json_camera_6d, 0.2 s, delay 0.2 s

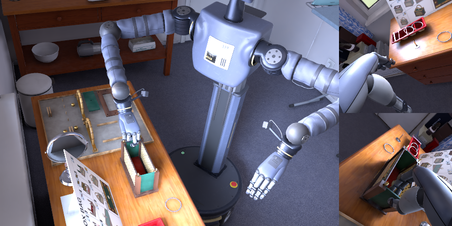R -154 120 1479, -10 77 63, 47 59 -66, 11, tips 15 33 125, 23 59 126, 6 58 125, -11 42 58, -22 41 53. L 318 247 1240, -9 74 66, 73 -40 55, 96, tips 15 12 123, 21 -106 124, 4 -106 125, -13 -107 122, -28 -104 102. Base. Camera 1202, 9 -74 -67
{"right": {"position": [-0.154, 0.120, 1.479], "rotation": [0.879, -0.227, 0.420, 0.467, 0.592, -0.657], "gripper": 0.011, "thumb": [0.015, 0.033, 0.125], "index": [0.023, 0.059, 0.126], "middle": [0.006, 0.058, 0.125], "ring": [-0.011, 0.042, 0.058], "little": [-0.022, 0.041, 0.053]}, "left": {"position": [0.318, 0.247, 1.240], "rotation": [-0.679, -0.533, 0.504, 0.728, -0.404, 0.554], "gripper": 0.096, "thumb": [0.015, 0.012, 0.123], "index": [0.021, -0.106, 0.124], "middle": [0.004, -0.106, 0.125], "ring": [-0.013, -0.107, 0.122], "little": [-0.028, -0.104, 0.102]}, "base": [0.000, 0.000, 0.000]}

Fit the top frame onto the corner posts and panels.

{"right": {"position": [-0.154, 0.120, 1.479], "rotation": [0.879, -0.227, 0.420, 0.467, 0.592, -0.657], "gripper": 0.021, "thumb": [0.015, 0.029, 0.125], "index": [0.023, 0.066, 0.126], "middle": [0.006, 0.065, 0.125], "ring": [-0.010, 0.040, 0.065], "little": [-0.021, 0.038, 0.058]}, "left": {"position": [0.318, 0.247, 1.240], "rotation": [-0.679, -0.533, 0.504, 0.728, -0.404, 0.554], "gripper": 0.096, "thumb": [0.015, 0.012, 0.123], "index": [0.021, -0.106, 0.124], "middle": [0.004, -0.106, 0.125], "ring": [-0.013, -0.107, 0.122], "little": [-0.028, -0.104, 0.102]}, "base": [0.000, 0.000, 0.000]}
